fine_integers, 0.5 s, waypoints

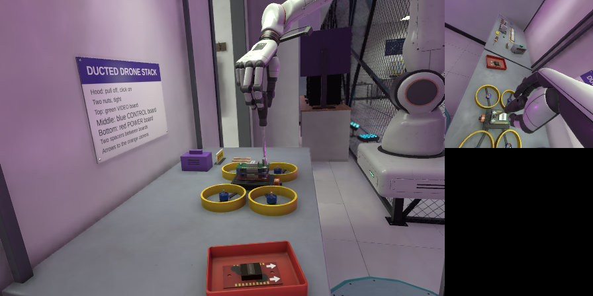R 491 68 1145, 3 0 -100, 39 92 1, 46, tips 21 33 176, 34 100 178, 8 100 178, -14 57 94, -30 56 85. Base. Camera 383 887 1215, 28 -93 -25, -96 -27 -8
49101,6836,114457,6188,30541,80,4617,2067,3262,17608,3358,9989,17782,845,10027,17778,-1403,5680,9371,-3010,5568,8460,0,0,0

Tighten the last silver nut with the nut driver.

49243,6943,114193,-6441,30612,150,3604,2146,3728,17606,3358,9495,17783,845,9578,17778,-1408,5690,9345,-2983,5545,8388,9,-17,1
